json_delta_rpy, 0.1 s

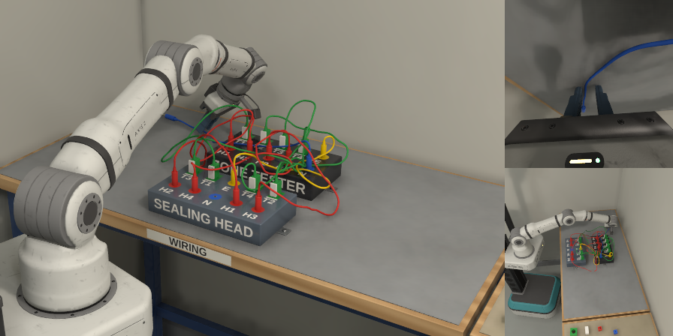R 726 387 21, -13 55 -82, -98 -21 1, 22. Base. Camera -534 -1001 805, 65 63 -43, 70 -71 2

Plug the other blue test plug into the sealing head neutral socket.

{"arm": {"position": {"x": 0.3, "y": -2.3, "z": 8.6}}}
